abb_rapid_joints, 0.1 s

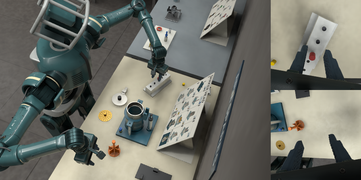R joints 139 88 -118 119 -72 93 27, 360 -357 1169, 15 22 -96, 13 -97 -20, 53. L joints 91 65 -108 111 -96 74 125, 411 307 967, 1 1 -100, -98 22 -1, 34. Torso joints 486. Base. Camera 680 -784 2294, -21 57 -79, 92 38 3
T_ROB_R: MoveAbsJ [138.6,87.6,-118.0,118.6,-72.2,92.9,26.8], vmax, fine, tool0;
T_ROB_R: g_MoveTo 53.1;
T_ROB_L: MoveAbsJ [91.5,65.0,-108.2,111.2,-96.3,74.1,124.6], vmax, fine, tool0;
T_ROB_L: g_MoveTo 34.4;
Set_torso [486.3];
Set_base [0.0,0.0,0.0];

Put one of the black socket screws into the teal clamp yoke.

T_ROB_R: MoveAbsJ [138.6,87.7,-118.0,118.6,-72.1,92.9,26.9], vmax, fine, tool0;
T_ROB_L: MoveAbsJ [91.2,65.0,-108.3,111.0,-96.5,73.8,124.5], vmax, fine, tool0;
